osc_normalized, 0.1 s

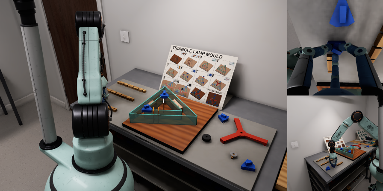R 341 374 46, -1 -1 -100, 88 -48 0, 20, tips 0 -17 146, 16 9 147, -16 10 147. Base. Camera -403 -551 756, 66 54 -52, 61 -79 -5

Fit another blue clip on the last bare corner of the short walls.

[0.000, 0.000, 0.000, 0.000, 0.000, 0.000, 0.83, 0.000, 0.022, 0.000, -0.011, -0.008, 0.001, 0.011, -0.006, 0.001, 0.000, 0.000, 0.000]
